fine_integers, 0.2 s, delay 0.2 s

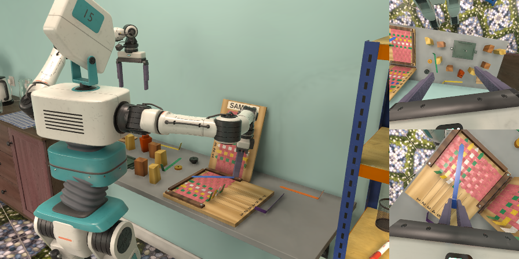R 344 -506 119, -5 15 -99, 96 27 -1, 15. L 504 66 407, 0 0 -100, 0 100 0, 128. Base. Camera -1012 -879 816, 87 36 -34, 38 -92 -1
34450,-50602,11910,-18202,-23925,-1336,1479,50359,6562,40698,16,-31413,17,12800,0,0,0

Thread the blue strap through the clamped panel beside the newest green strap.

31753,-59448,11663,-21781,-21051,-1602,979,50380,6557,40687,15,-31415,3,12800,13,-13,1
